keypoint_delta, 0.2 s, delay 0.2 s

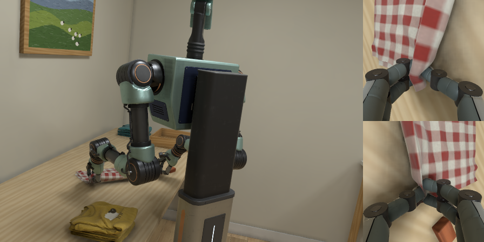R -39 612 1689, -47 81 35, -41 -55 73, 0, tips 0 -6 143, 12 6 144, -12 6 144. L -337 613 1492, -21 82 54, 58 54 -60, 0, tips 0 5 142, 12 -6 145, -12 -8 145. Base. Camera 646, 2 19 98, 99 -12 0

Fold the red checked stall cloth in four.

R508509491497499503497498503t500518489i500486493m500486493 L508506492495498502496498502t500482490i500516492m500517492 B500500500
